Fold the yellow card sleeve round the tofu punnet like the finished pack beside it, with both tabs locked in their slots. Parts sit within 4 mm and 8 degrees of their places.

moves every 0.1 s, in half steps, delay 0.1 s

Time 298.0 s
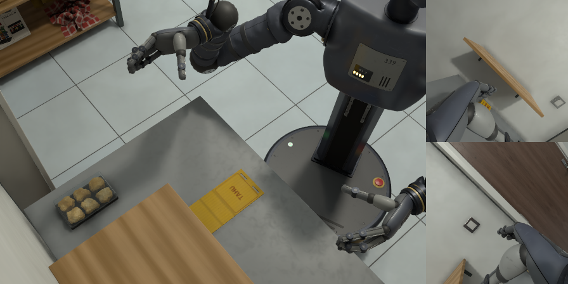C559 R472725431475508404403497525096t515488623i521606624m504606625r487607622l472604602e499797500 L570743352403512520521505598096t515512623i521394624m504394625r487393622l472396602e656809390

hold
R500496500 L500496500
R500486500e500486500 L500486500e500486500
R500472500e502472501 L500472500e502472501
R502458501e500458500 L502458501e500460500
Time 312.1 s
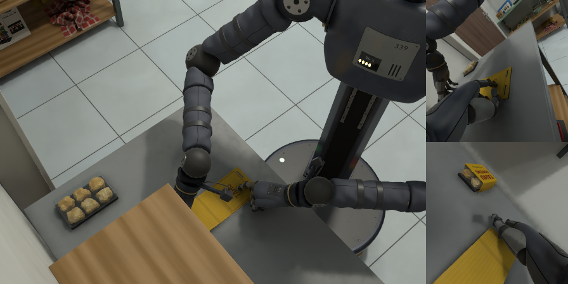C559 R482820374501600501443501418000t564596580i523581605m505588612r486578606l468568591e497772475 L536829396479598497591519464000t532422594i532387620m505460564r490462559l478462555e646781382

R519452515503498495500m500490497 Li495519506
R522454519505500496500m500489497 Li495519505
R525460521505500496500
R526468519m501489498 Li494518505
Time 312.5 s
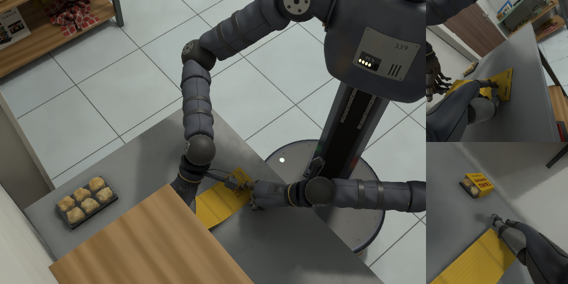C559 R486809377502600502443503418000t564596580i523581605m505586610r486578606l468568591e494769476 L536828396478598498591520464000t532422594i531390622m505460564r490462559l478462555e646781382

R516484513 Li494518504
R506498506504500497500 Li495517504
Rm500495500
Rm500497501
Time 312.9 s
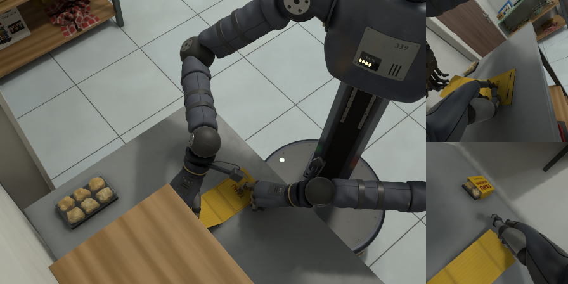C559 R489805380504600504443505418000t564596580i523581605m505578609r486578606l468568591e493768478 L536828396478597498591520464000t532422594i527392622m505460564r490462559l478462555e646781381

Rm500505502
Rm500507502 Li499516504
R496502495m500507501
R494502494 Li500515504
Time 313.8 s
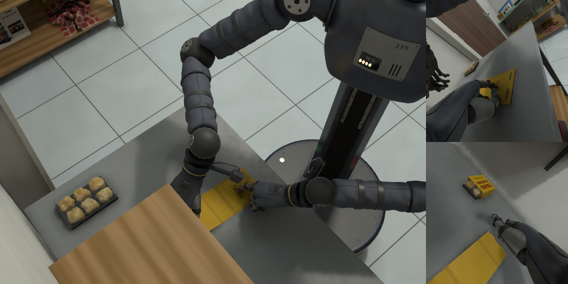C559 R489805379504600504443505418000t564596580i523581605m505584611r486578606l468568591e493768477 L536828396478597498591520465000t532422594i528391622m505460564r490462559l478462555e646781382

R468510480490506493500 Li500514504
R452528472485508490500 Li500514504
R446552469482510488500
R456572476483508486500 Li501514504
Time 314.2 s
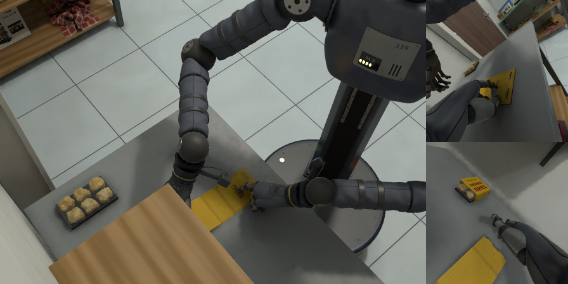C559 R482809375509600496440502420000t564596580i523581605m505584611r486578606l468568591e494768477 L536828396478598497591520465000t532422594i528390622m505460564r490462559l478462555e646781382

R475580487484506487500e517518507
R492576498490502490500
R501560503
R508538507 Li500514503
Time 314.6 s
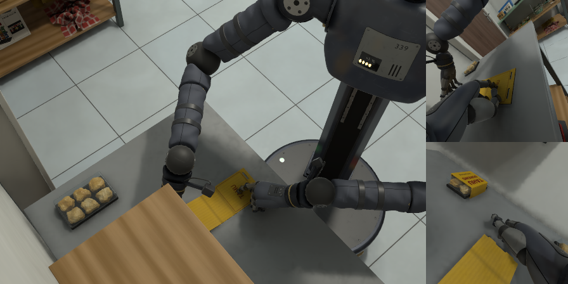C559 R478824372517598487437500422000t564596580i523581605m505584611r486578606l468568591e497772477 L536828395478597498592520465000t532422594i529391622m505460564r490462559l478462555e646781381

R519520515
R530500521
R529482522499500502500 Li500514504
R525462521 Li500515504
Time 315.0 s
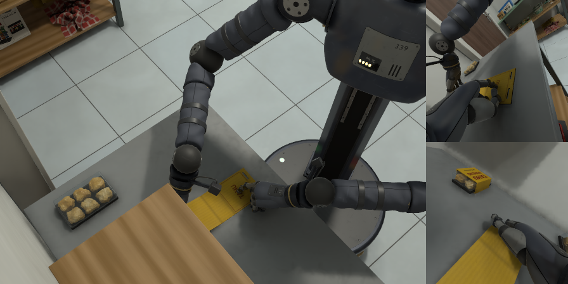C559 R483826376517598486437500422000t564596580i523581605m505584611r486578606l468568591e499774481 L536828395478598498592520465000t532422594i529390621m505460564r490462559l478462555e646781382

R524444518497500501500
R524434518496500503500i500499500
R527430521497500505500
R532432524497500505500
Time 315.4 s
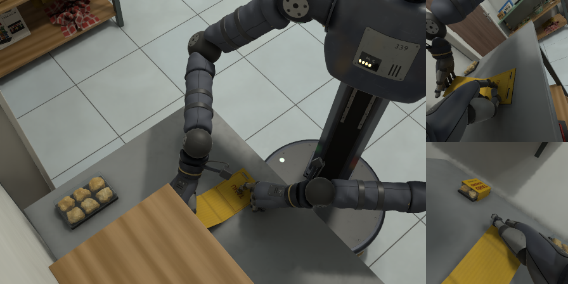C559 R489814380515598484437496422000t564596580i523581605m505584611r486578606l468568591e498772487 L536828395478598498592520465000t532422594i529390621m505460564r490462559l478462555e646781382

R538438527 Li499516505
R541444529499500502500
R545450534
R551456537 Li500515504
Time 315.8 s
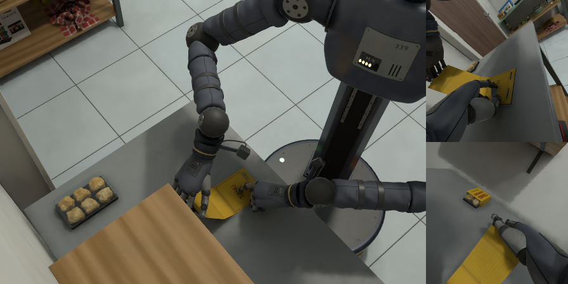C559 R497801386512598482437493423000t564596580i523581605m505584611r486578606l468568591e497769493 L536828396478598498592520465000t532422594i529391622m505460564r490462559l478462555e646781382

R553464540500498500500
R552472538i500499499e498490524 Li500514504
R544478533
R529486522
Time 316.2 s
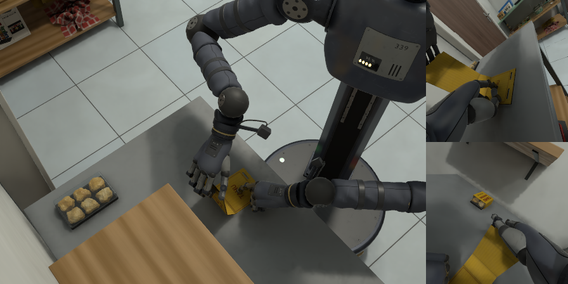C559 R509793394511598481437493422000t564596580i523580605m505584611r486578606l468568591e497768498 L536828396478597498592520465000t532422594i529391622m505460564r490462559l478462555e646781382

R511494508
hold
hold
hold
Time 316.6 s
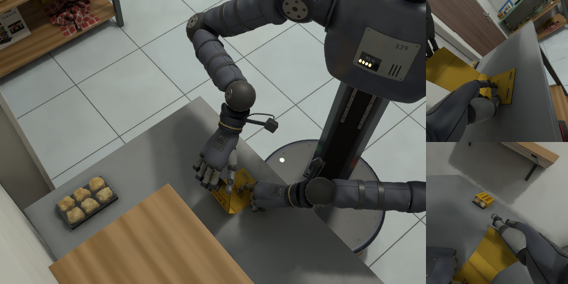C559 R512791397512598482437493422000t564596580i523580604m505584611r486578606l468568591e497767499 L536828395478598498592520465000t532422594i529391622m505460564r490462559l478462555e646781382

R498502499 Li500514504
R497504501
hold
Ri500500501
R498502499
hold
R496500498
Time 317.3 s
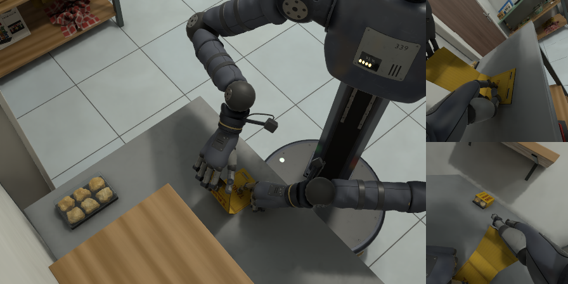C559 R512792397512598482438493422000t564596580i523581605m505584611r486578606l468568591e497767500 L536828395478598498592520465000t532422594i529390622m505460564r490462559l478462555e646781382

R481492485 Li500513504
R462484473500502500500
R441480466500506500500
R429482468498512499500
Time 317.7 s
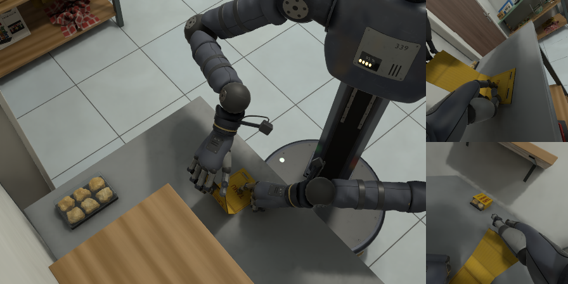C559 R507789393512598482437493423000t564596580i523581605m505584611r486578606l468568591e496767497 L536828395478598497592520465000t532422594i529390622m505460564r490462559l478462555e646781382

R426494481497524501500
R432508495496534500500
R436518504496536500500
R436518504496536500500 Li500514503
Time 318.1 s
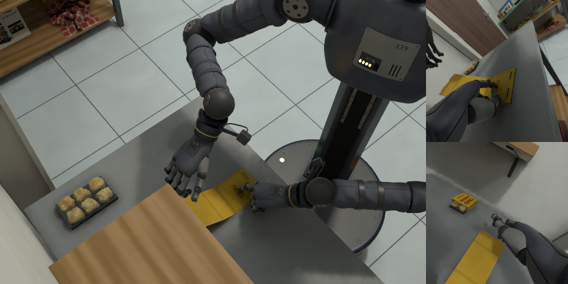C559 R492789390508597478423492436000t564596580i523580605m505584611r486578606l468568591e495767494 L536828395478598498592520465000t532422594i529390621m505460564r490462559l478462555e646781382

R436518504496538503500
R436518504496538503500
R438518505496538500500
R438518505496538500500e509512484 L504524500i499515504
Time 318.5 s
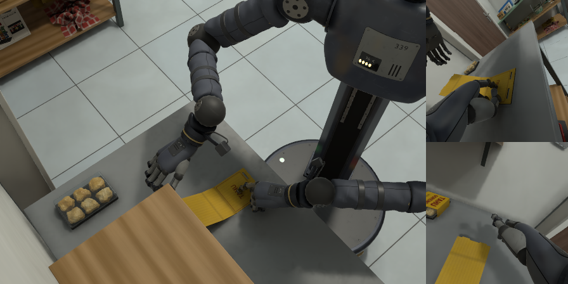C559 R479792391501596473409489460000t564596580i523580605m505584611r486578606l468568591e498770493 L536828395478598497592520465000t532422594i529390621m505460564r490462559l478462555e646781382

R437518502497538501500 L504502500
R437518502497536501500 L505476498
R439518503497536501500 L507446488497504489500i500512504
R441516504496538503500 L511426476498506492500i500502501
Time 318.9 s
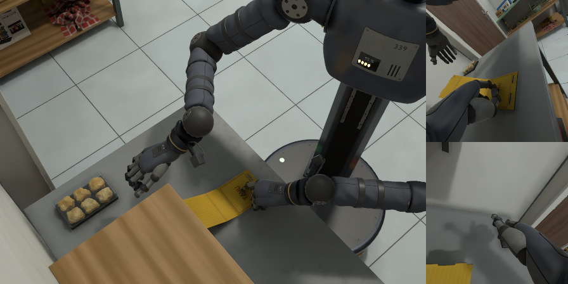C559 R465796392494596472402489486000t564596580i523580605m505584611r486578606l468568591e500773488 L537825395482598496592516464000t532422594i528403624m505460564r490462559l478462555e646781381

R443514505495538502500 L526434448502512492500i501490498
R441516504495538502500 L540454422505520491500i500489497
R439516503496536503500 L546466407506522489500i500489497
R440516502497536501500 L545470408507522490500i500494498
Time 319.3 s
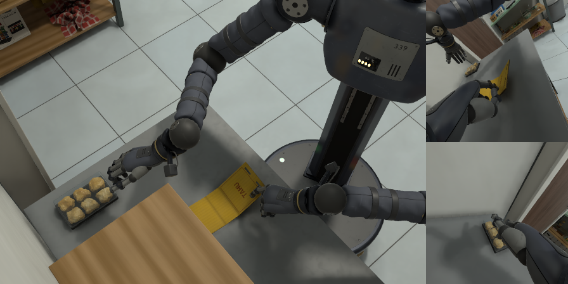C559 R452799393485595471402488514000t564596580i523580605m505584611r486578606l468568591e502776481 L543812383487599500588511455000t532422594i528394623m505460564r490462559l478462555e648772371

R441516504497538501500e499498456 L537476427507518492500
R443516505495538502500e497496455 L526482448505514496500
R441516504495536502500 L513490475502508496500
R441516504497536501500 L505496491
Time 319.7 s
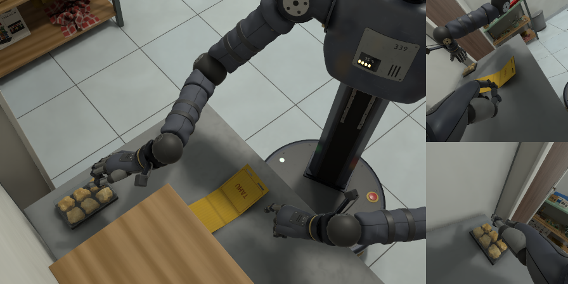C559 R439802394477594474409489541000t564596580i523580605m505584611r486578606l468568591e502776472 L550808369492600505583509445000t532422594i529390621m505460564r490462559l478462555e650765363

R439516503497538501500
R439516503495538502500
R442516503495536502500 L500502500
R444514504497534501500
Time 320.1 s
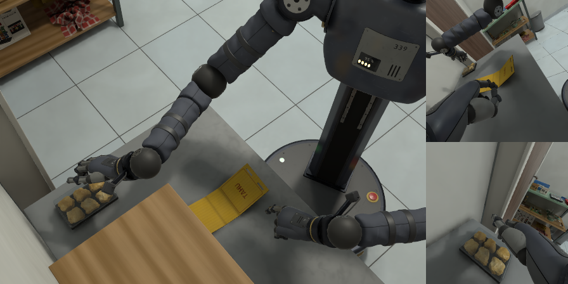C559 R426806395470593478424490564000t564596580i523580605m505584611r486578606l468568591e501774460 L550808369493600505583509444000t532422594i529390621m505460564r490462559l478462555e650764363

R453510502497530501500
R468508501497522501500
R485504503
hold
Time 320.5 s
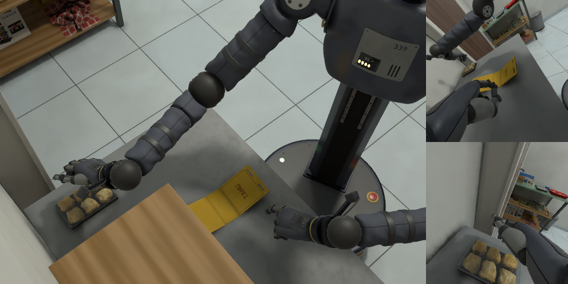C559 R417808395466592482437492577000t564596580i523580605m505584611r486578606l468568591e500767448 L550808369493600505583509444000t532422594i529390621m505460564r490462559l478462555e650764363

R499500502
R500500500
hold
hold
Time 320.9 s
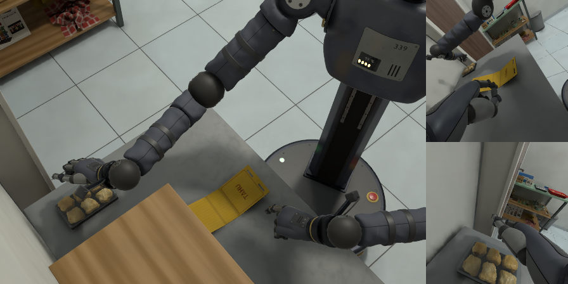C559 R417808396466592482437492577000t564596580i523580605m505584611r486578606l468568591e499767448 L550808369493600505583509445000t532422594i529390621m505460564r490462559l478462555e650764363

hold
hold
hold
hold
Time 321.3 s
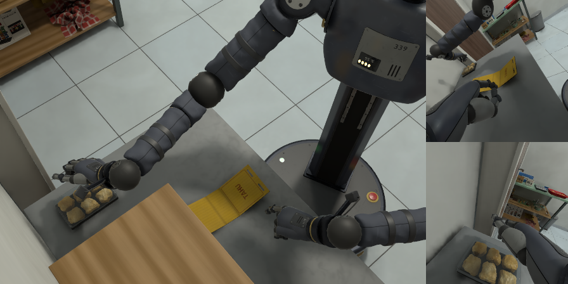C559 R417808396466592482437492577000t564596580i523580605m505584611r486578606l468568591e500767448 L550808369493600505583509445000t532422594i529390621m505460564r490462559l478462555e650764363

hold
hold
hold
Rt506495503i500504502
Rt518469516i500516507m499509502r500505502l501502501
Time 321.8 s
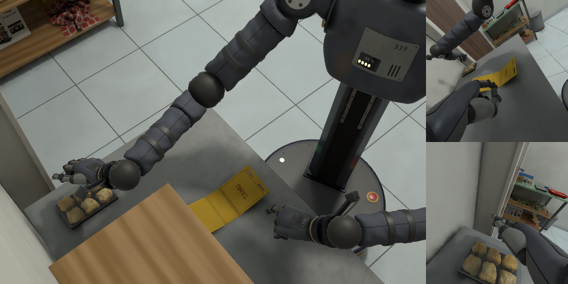C559 R417808396466592482437492577000t564596580i523580605m505584611r486578606l468568591e500767448 L550808369493600505583509445000t532422594i529390621m505460564r490462559l478462555e650764363

Rt511433531i499534506m499524503r500516504l501513507
Rt481404534i498539501m499536500r501533504l502535507
Rt441398515i498532495m499534496r501539501l501547497
Rt442428499m500524494r501535495l501540488
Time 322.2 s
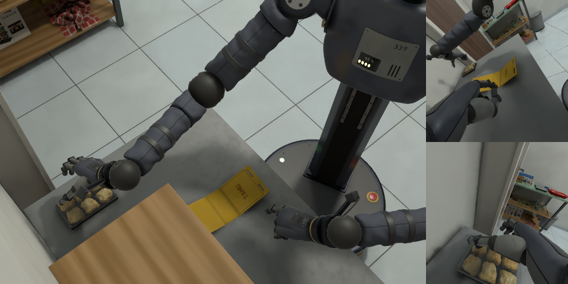C559 R417808396466592482437492577080t569520616i522618612m504613614r487602612l469592600e500767448 L550808369493600505583509445000t532422594i529390621m505460564r490462559l478462555e650764363

R500500500500502500500t459461488i500508496r500521493l501522487
Rt483486491i500503499r500510495
Rt495495495l501504495
Rt498498497
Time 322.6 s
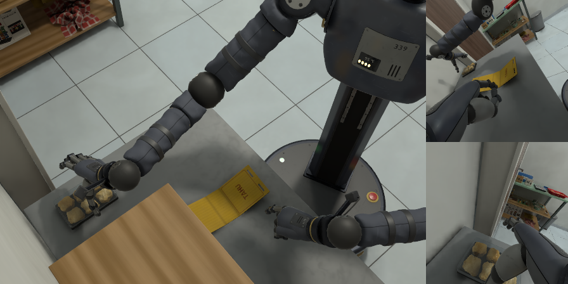C559 R417808395466592483438492578096t517464609i521630607m504630609r487630605l470623586e500767447 L550808369493600505583509445000t532422594i529390621m505460564r490462559l478462555e650764363

Rt499500498
R502506501t499505505i500493506m500493506r500493506l502495506
R501522503t499512510i500487511m500488510r500488510l502491510
R502536505t500512509i500487510m500487510r500488510
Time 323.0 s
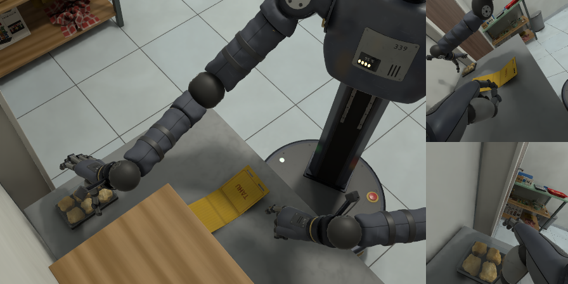C559 R417809396466592483438492578096t515466609i521627610m504627612r487627608l470623586e500767447 L550808369493600505583509445000t532422594i529390621m505460564r490462559l478462555e650764363

R501538503t500510507i500486510m500487509r500488509l501490509
R501536503t500506504i500492505m500494504r500494504l501490508
R502530501t500504502i500492504m500494503r500493504l501496503
R502528501t500503501m500496502r500495502l500496503
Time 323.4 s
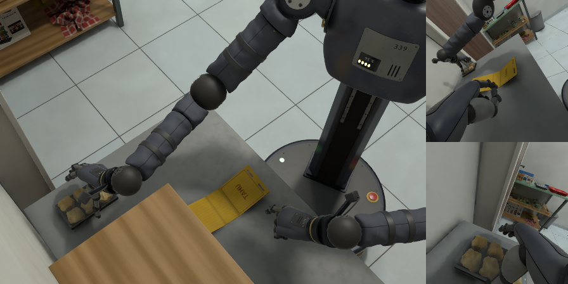C559 R417817396466592483438492578096t515478618i521612621m504614622r487614618l472610598e501768447 L550808369493600505583509445000t532422594i529390621m505460564r490462559l478462555e650764363

R500524500t500504502r500496502
R500518500t500503501i500498501
R500510500t500510503i500492503m500496501
Rt500502501i500501500m500499500
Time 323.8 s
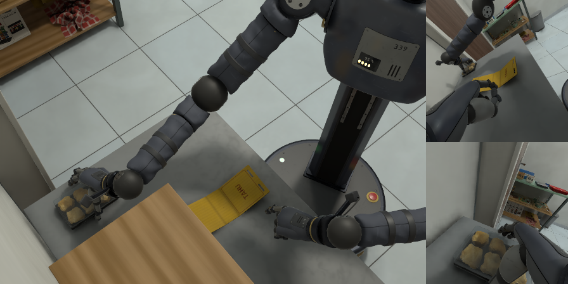C559 R417822396466592483438492578096t515483620i521608623m504610623r487610620l472608600e502768446 L550808369493600505583509445000t532422594i529390621m505460564r490462559l478462555e650764363

Rt500508503i500497501m500498501
Rt500497500i500504498m500502500
Ri500502499
hold
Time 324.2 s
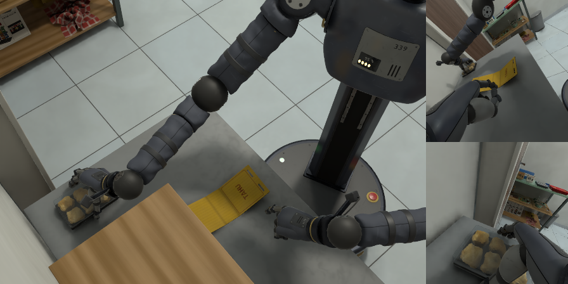C559 R417822396466592483438492578096t515487622i521606623m504609624r487610620l472608600e502768445 L550808369493600505583509445000t532422594i529390621m505460564r490462559l478462555e650764363

R502498501
R504496502
hold
hold
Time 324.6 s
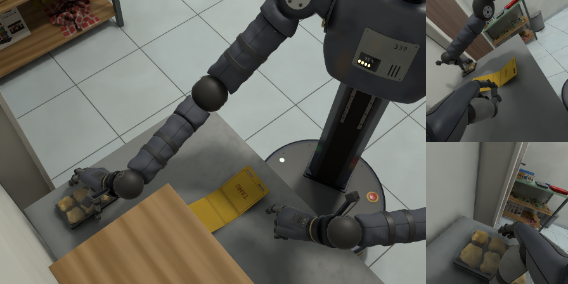C559 R417821396466592483438492578096t515485622i521609623m504610624r487610620l472608600e502768446 L550808369493600505583509445000t532422594i529390621m505460564r490462559l478462555e650764363

hold
Rt500506502i500495502m500495501r500495502l500496503
hold
Ri500496502m500495501l500496503
Rt500498499m500497501r500494500l501500500
Ri500494501m500494501
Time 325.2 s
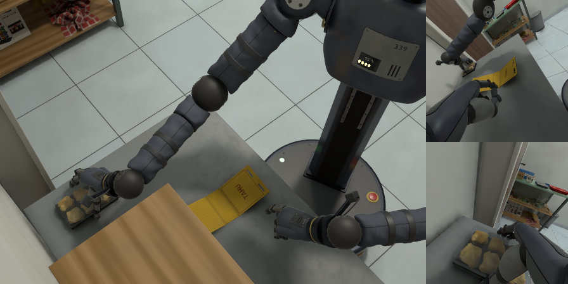C559 R417821397466592483438492578096t515489623i521604624m504605625r487605622l471605602e502768446 L550808369493600505583509445000t532422594i529390621m505460564r490462559l478462555e650764363

Ri500496500r500496500
Ri500494500m500495500r500495500
R500500500t500499500i500495500m500496500r500495500
Ri500494500m500496500r500495500l499500500
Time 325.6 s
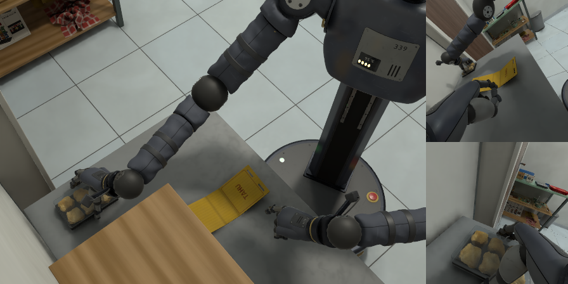C559 R417821397466592483438492578096t515486622i521599625m504599626r488600622l472605601e502768446 L550808369493600505583509445000t532422594i529390621m505460564r490462559l478462555e650764363

Ri500494500m500495500r500495500
Ri500499500m500495500r500495500
Ri500501500m499495500r500495500
Rm499495500r500495500
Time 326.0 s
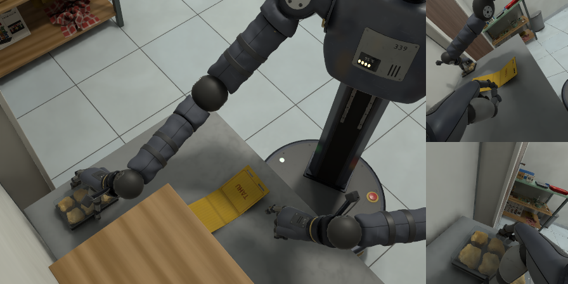C559 R417822397466592483438492578094t515485622i521594625m505594625r488593622l472604602e502768446 L550808369493600505583509445000t532422594i529390621m505460564r490462559l478462555e650764363

Rt500506502i500496501m500499500r500499500l500499500
Rt499513504i500492501m500499500r500499500
Rt499520505i500490501m501498500r500498500l500498501
Rm500496499l500498501
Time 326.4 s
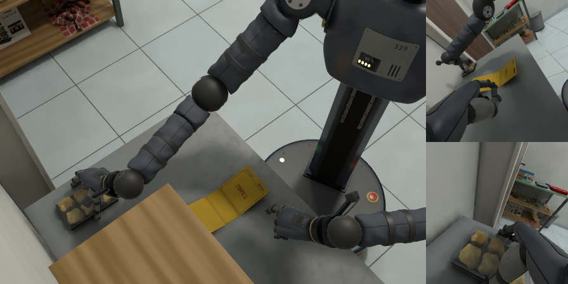C559 R417821397466592483438491578093t516485622i521593626m504593626r487592621l472602603e502768446 L550808369493600505583509445000t532422594i529390621m505460564r490462559l478462555e650764363

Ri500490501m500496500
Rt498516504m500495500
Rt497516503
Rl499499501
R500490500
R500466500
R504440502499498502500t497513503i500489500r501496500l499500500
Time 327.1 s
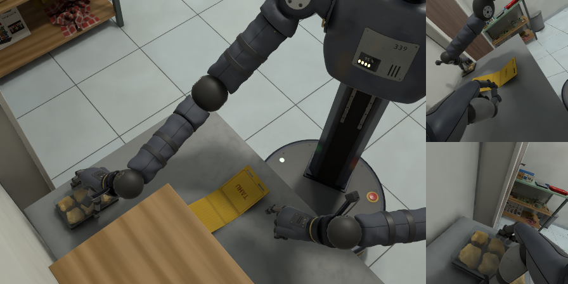C559 R417820397466593483438492578088t516489623i521593626m504593626r487592621l472601604e502768446 L550808369493600505583509445000t532422594i529390621m505460564r490462559l478462555e650764363

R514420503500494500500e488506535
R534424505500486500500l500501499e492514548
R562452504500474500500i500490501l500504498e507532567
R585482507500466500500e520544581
